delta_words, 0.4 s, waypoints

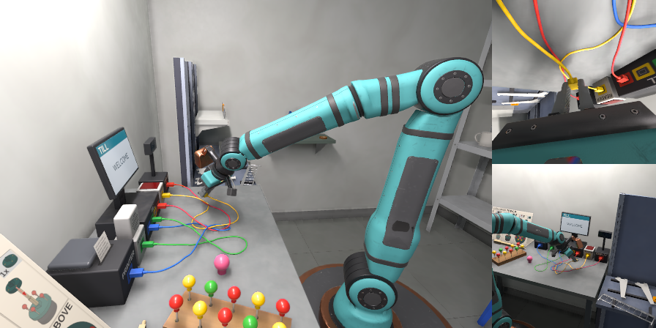R -139 413 828, -48 79 38, -61 1 -79, 16. Camera 1249, 1 34 94, 100 -3 0

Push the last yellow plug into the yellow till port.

R left 66 down 2 near 63 tipnear 1 ccw 32 tipleft 1 close 16
